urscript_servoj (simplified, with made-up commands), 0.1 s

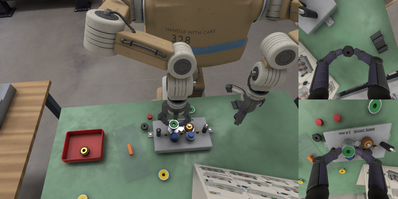R joints 113 6 -109 97 -71 19 96, 372 -93 89, -1 0 -100, 8 100 0, 31, tips 0 -24 146, 0 24 146. L joints 115 18 -109 115 -70 15 157, 341 153 88, 0 0 -100, -88 48 0, 25, tips 0 21 146, 0 -21 147. Torso joints 483. Base. Camera 702 -147 731, -56 -5 -82, -3 100 -5
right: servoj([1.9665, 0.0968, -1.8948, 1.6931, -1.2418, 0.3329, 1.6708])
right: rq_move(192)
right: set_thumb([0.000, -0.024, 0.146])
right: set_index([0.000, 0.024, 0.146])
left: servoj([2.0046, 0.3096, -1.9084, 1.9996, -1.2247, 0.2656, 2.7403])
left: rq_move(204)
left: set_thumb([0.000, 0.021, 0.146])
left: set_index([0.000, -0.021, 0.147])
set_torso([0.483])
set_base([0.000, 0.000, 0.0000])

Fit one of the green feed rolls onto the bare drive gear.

right: servoj([1.9634, 0.1013, -1.8942, 1.7017, -1.2404, 0.3195, 1.6837])
right: rq_move(222)
right: set_thumb([0.000, -0.013, 0.142])
right: set_index([0.000, 0.008, 0.141])
left: rq_move(234)
left: set_thumb([0.000, 0.005, 0.140])
left: set_index([0.000, 0.004, 0.137])
set_base([0.000, 0.000, 0.0001])
